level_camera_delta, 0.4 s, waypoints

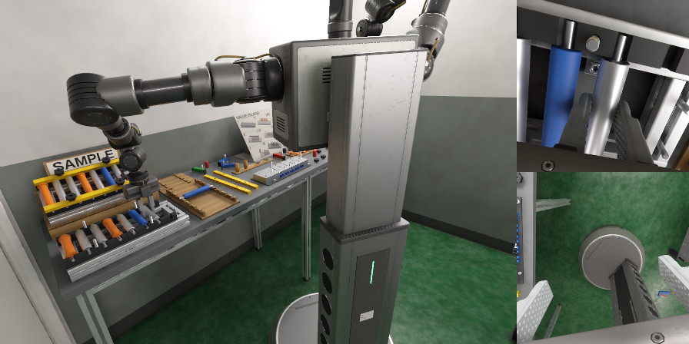R 430 102 1117, 0 100 0, 92 0 -40, 110. L -439 463 823, 1 100 0, 73 -1 69, 24. Base. Camera 525, -3 38 93, 100 7 0

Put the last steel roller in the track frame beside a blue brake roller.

R499500500 L500500500500500500515 B500500500
